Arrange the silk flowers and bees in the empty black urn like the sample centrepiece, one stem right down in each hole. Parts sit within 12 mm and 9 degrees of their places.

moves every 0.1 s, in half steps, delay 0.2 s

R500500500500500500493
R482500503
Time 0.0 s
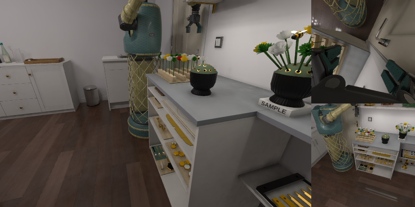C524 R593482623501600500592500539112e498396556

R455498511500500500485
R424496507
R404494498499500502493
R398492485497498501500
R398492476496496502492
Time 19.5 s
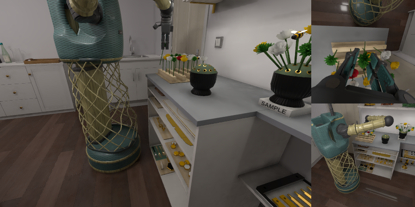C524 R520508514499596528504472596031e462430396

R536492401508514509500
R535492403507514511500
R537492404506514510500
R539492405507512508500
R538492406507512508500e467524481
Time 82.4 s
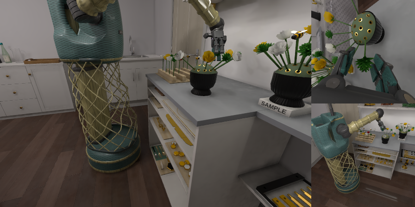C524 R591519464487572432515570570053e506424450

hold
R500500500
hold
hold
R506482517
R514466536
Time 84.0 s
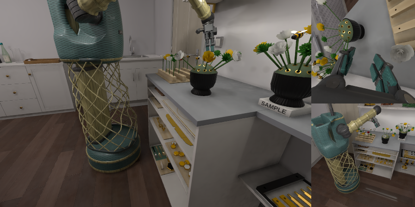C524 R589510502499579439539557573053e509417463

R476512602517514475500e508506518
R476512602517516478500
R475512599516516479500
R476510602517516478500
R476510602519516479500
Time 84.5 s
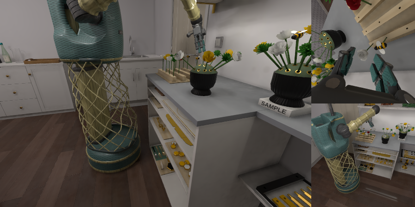C524 R582513530511586450560534572053e511417470

R474510601518516480500
R475510599518516480500
R478508594519514483500
R481508577515512486500
R487506555510510490500
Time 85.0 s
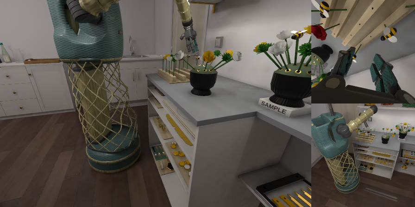C524 R576516557521590463575509565053e514418481

R493502528
R498500508503500499500
hold
hold
hold
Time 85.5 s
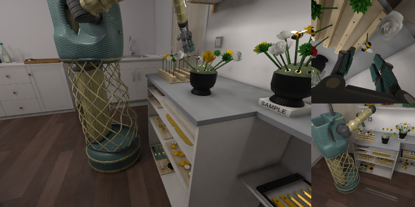C524 R573517567525591468579500561053e514419484

R500520500
R500542500
R500552500
R500552500e510536503
R498548499
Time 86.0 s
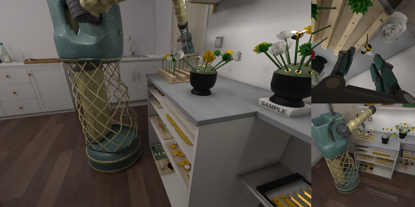C524 R573523567525591468579500562053e516423485

R500538500500500500475
R500522500
R499510502
hold
hold
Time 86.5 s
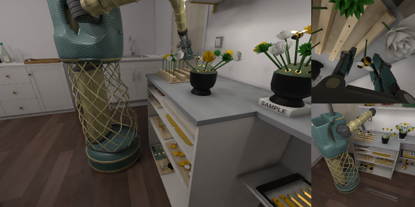C524 R574533567525591468579500562037e517429486

hold
hold
hold
R500502500500500500496
hold
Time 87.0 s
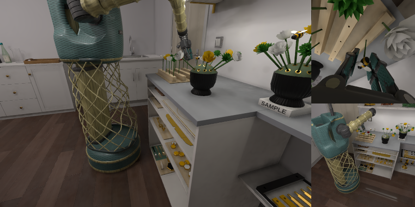C524 R574533567525591468579500562031e517429486

hold
R500474500
R498448499
R499436495
R501440487
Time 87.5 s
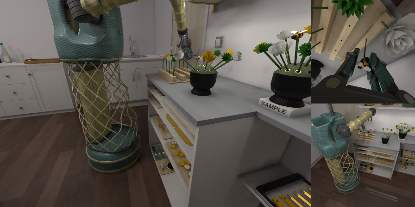C524 R574529567525591468579500562030e517428486

R503452463503496502500
R503464435506492506500
R505472408508490507500
R505476395508490507500
R505478392508490507500
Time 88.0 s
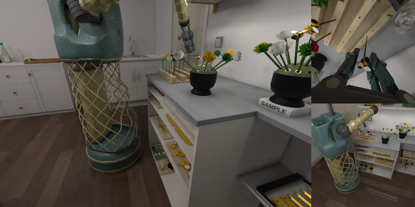C524 R574515554524593473575500566030e511418469

R505480395508490507500e459500395
R505480395506490506500e455504398
R505480395506488506500
R505480395508488507500
R505480395508490507500
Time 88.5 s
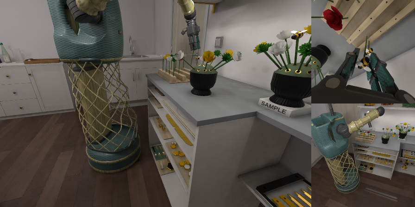C524 R576510524521596482568499573030e499418440

R506480393509490505500
R505482395507490504500
R505482395507490504500
R506482397507490504500e447522432
R506480397507490504500e446522437
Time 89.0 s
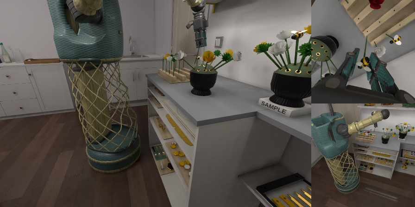C524 R577505497518598490561497579030e487419422

R506482397507490504500
R507480396507490504500
R507482396508488502500
R505480395508488502500
R506482393507490504500
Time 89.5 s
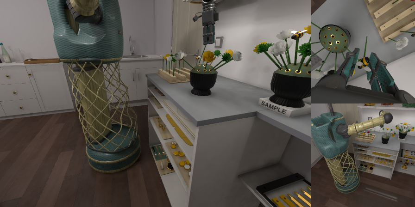C524 R579500465515599500552492585030e470425403

R507482396507490504500
R506486397508490502500
R506490402506490501500
R504494410504490500500
R503496430502494501500
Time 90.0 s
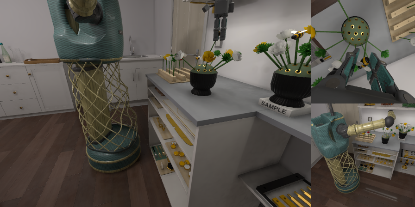C524 R580496439511599509544487589030e461428395

R502498453502496501500
R501498478
R499498495
hold
hold
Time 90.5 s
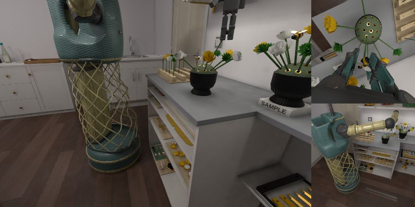C524 R581495424510599512540485590030e458431393

R503506502
R508516502
R507522504
R503524506
R498526508
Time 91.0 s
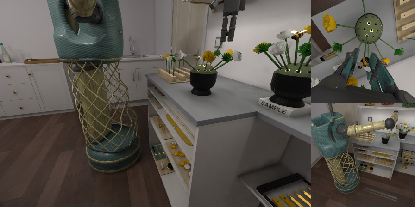C524 R582498424510599512540485590030e459432393

R492530509502500501500
R491532508
R492532507502500501500
R492524507502500501500
R494516506502500501523
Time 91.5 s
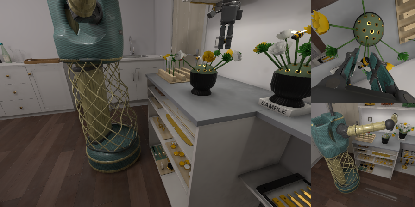C524 R580507426509599513540484590030e459435392

R499508502
R504506498
hold
hold
hold
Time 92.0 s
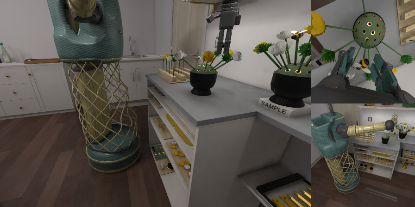C524 R580510426509599514540484590053e459437392

hold
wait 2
R503474495
R502450492
R501440498
R497444512498500499500
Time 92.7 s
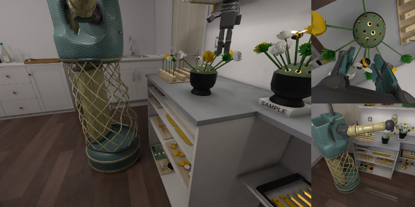C524 R581506425509599514540484590053e459435392

R496454539497498498500e498480503
R490468566496496500500e505482507
R487484587496498500500e512484511
R487494599494498499500e517486514
R488504604495496497500
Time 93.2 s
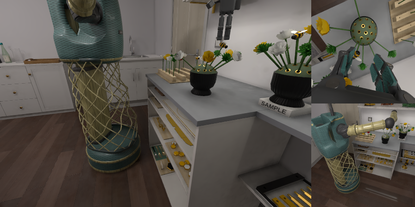C524 R579495432510599512539485591053e458430393

R490510605
R492516606498498499500
R493516604497498498509
R491516608497496498500
R489514607497496498500
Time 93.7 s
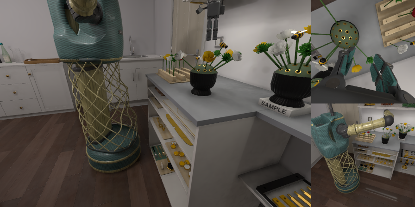C524 R576496463512599507536489592054e467426400

R488514604
R490516601499498497500
R492518602498498496500
R492516597497498498500e546498545
R491514599497496498500
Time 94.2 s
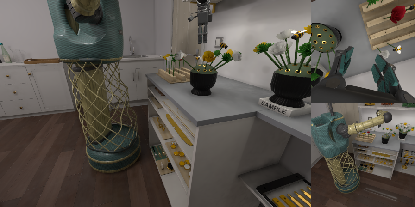C524 R574500489514599505534490594062e477423409

R492516597
R493516600498498496500
R493516600498496496500
R492516602497496498500
R494516603
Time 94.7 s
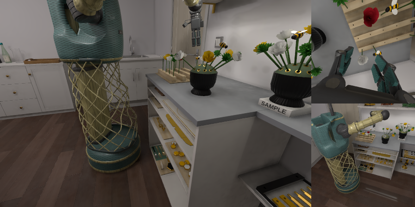C524 R572505519517599502531493595062e492421427

R496514599497498498500
R493514600497496498500e544504576
R493514600497496498500
R494516598497498498500
R495514601497498498500
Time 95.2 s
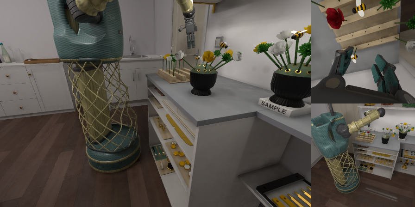C524 R570510547518598499528496596062e505421449

R496516604497496498500
R493516604497496498500
R492516602498498496500
R496512583499498497500
R496508562498498499500
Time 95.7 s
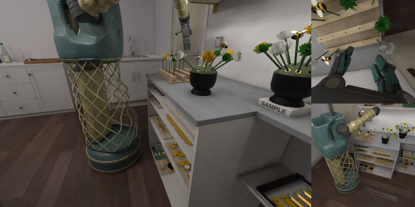C524 R569514572519598496526499597062e512422470

R498504531
hold
hold
hold
hold
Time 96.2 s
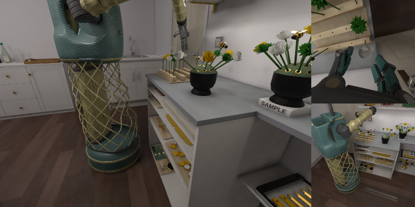C524 R568516586520598494525500597062e515423483

hold
R499520502
R500540500
R502552501
R502552501
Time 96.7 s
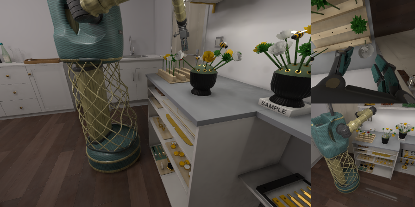C524 R568517586520598495525500597062e516424483

R497548501
R497536501501500498470
R500522500
R500510500
R500502500
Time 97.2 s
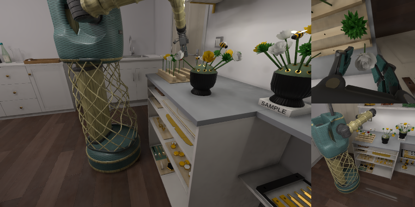C524 R568531587520598495525500597059e518431485

hold
hold
hold
hold
hold
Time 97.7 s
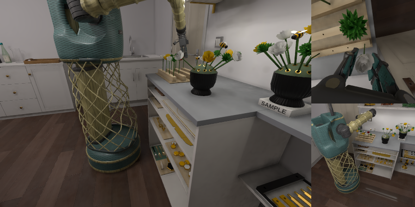C524 R568531587521598495525500597036e518431485

hold
R500478500e499496495
R500452500
R499436495500500500497
R498440487500500500496
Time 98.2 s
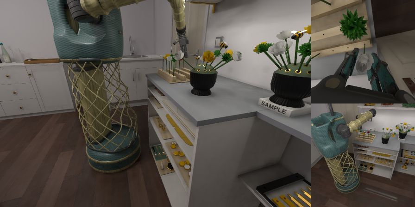C524 R569528586520598495525500597033e517429483

R497452461502502501508
R495466433504504500500
R496474407507506500510
R494476395507508500490
R493480392507508500490
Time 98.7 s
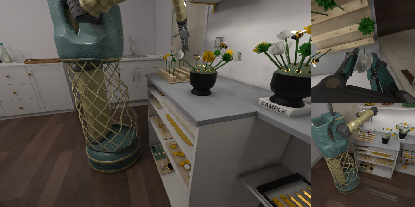C524 R568516578521598496527498596032e514423474

R495482393507508500500
R495482393507508500500
R496488426504506500500
R497496473502502501500
hold
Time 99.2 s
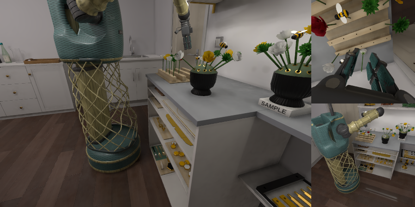C524 R566510546522597503534490593032e501420442

R500502507
R504502500501508498500
R508508498502524497500
R513516501501538494500
R519520507502548492500
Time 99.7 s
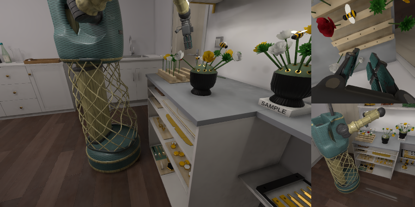C524 R567510545523597502539489591032e501419442

R521520508504554489500
R520522505505556487500
R520522502507554488500e516512525
R521522503508554486500e515516522
R522524506509554484500
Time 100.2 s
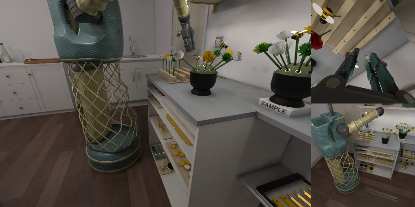C524 R571515546530595494572481567032e504419448

R522522506509554484500
R520522505510554483500
R521522503511552481500
R521522503514552480530e513524517
R521522503514552480500e515530518
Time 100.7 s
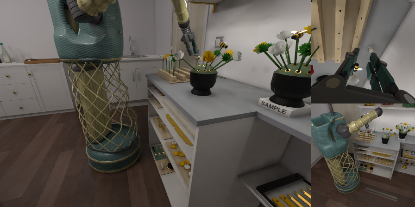C524 R578522547539591484592464516032e509423457

R521522503515552478500
R520522505516550477500
R520522505516548477500
R521520503516548477500
R521522503517548475500
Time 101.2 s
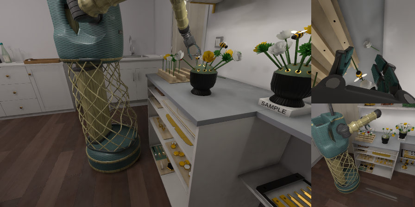C524 R584528548547585476578448467062e512431462

R523522504518546473500e512540519
R523522504519546472500e512548516
R520522505519544472500e511544518
R520522505520544473500
R520520505521544471500
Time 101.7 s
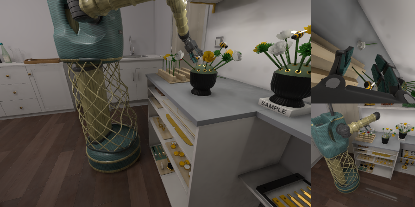C524 R590534549554578467541442429062e516442467

R521520503521542468500
R522522501523540467500
R522522499523540467500
R520522498523540467500
R520522498524538466500
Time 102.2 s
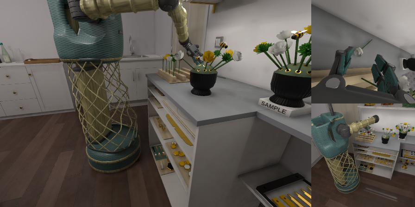C524 R596540549560569460492455411062e517455472

R518522497525536464500
R516520496523532467500
R514516496519524474500
R508510498512514484500
R503504499504506493500
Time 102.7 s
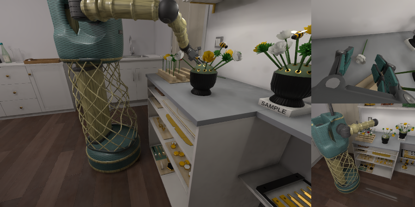C524 R601546548565560454452485413062e518467474

hold
hold
R504512489501500498500
R511526476
R517532475499502497500
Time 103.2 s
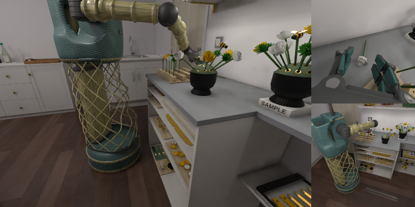C524 R602547548566558453448491415062e517469474

R518528480
R516528488
R516528488
R515526486
R514524487
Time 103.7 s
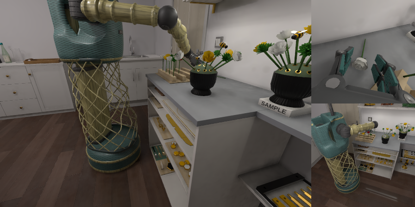C524 R607556543567557452447491416062e517474474

R508514493
hold
hold
R500500500500498500470
R500500500
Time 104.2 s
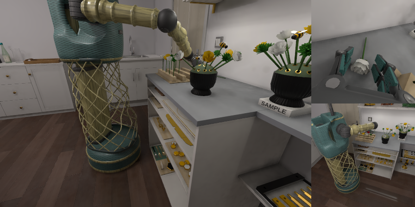C524 R609560540567557452447491416062e516476474

R500500500500500500500
hold
hold
hold
hold
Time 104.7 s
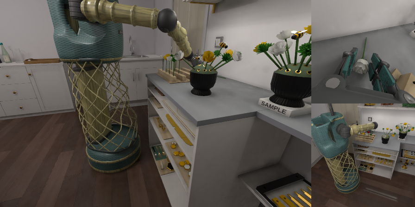C524 R609560540567557452447491416037e516476474

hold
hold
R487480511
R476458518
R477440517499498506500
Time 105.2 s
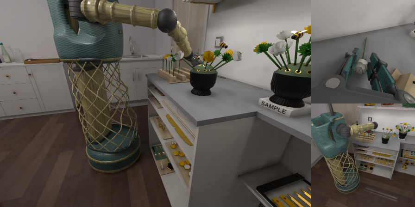C524 R609559540567557452447491416033e517475474

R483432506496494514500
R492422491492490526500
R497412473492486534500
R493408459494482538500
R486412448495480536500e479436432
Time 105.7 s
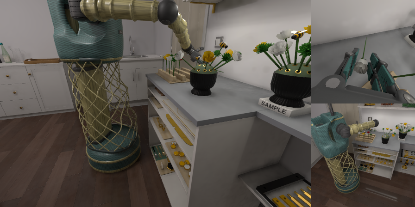C524 R604542542561564454454481413034e516460468

R475420439497478533500
R468426431499478534500
R467434425499476534500
R463442423500476532500
R461452420501476531500
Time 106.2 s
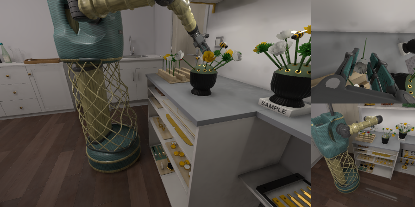C524 R599521528548579461478468408033e511446451

R460460413504474530500
R460466405504474530500e443488414
R459472403505474528500
R461478404503474527500
R461476404504474525500
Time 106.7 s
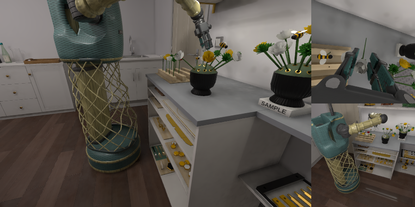C524 R588508503531591473513468406033e494437424

R460476405507474525500
R463476405507474525500e439502437
R464474406507474525500e442508444
R467474409508474523500e448500454
R469472410509474521500e447500456
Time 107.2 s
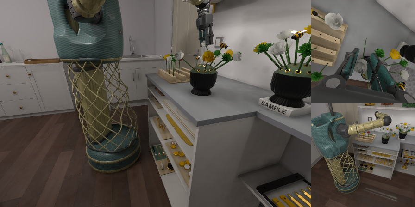C524 R577502476515598484543479412033e477436406

R471470410509474521500
R474472409510476519500
R479476412509478517500
R480478410507478516500
R480480407507478516500
